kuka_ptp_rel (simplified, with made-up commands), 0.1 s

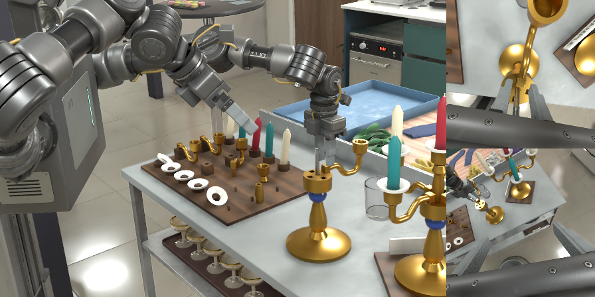R joints 146 55 -105 121 -69 18 144, 498 -277 525, 55 30 -78, 39 -92 -8, 110. L joints 103 -10 -144 32 -66 53 -11, 696 129 249, 1 1 -100, 53 -85 0, 30. Torso joints 921. Camera 542 -1300 889, -6 92 -39, 100 4 -7

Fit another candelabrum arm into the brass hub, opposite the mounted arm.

R: PTP_REL {A1 -0.03, A2 -0.09, A3 0.00, A4 -0.05, A5 0.02, A6 -0.02, A7 0.03}
L: PTP_REL {A1 0.78, A2 -0.10, A3 -0.64, A4 0.14, A5 -0.05, A6 1.05, A7 -0.04}
